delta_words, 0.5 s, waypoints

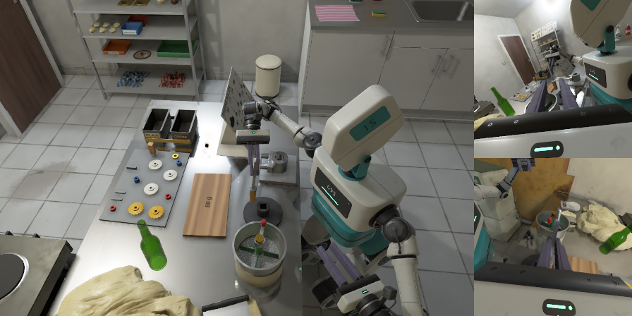R 36 950 838, 2 48 -87, -100 -5 -5, 10. L 234 882 473, -40 7 92, 91 18 38, 32. Base. Camera 1210, -2 72 69, 100 3 0

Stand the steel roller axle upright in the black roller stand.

R right 53 down 14 near 26 tipaway 3 cw 2 tipleft 2 close 10 L right 0 tipaway 0 B500500500
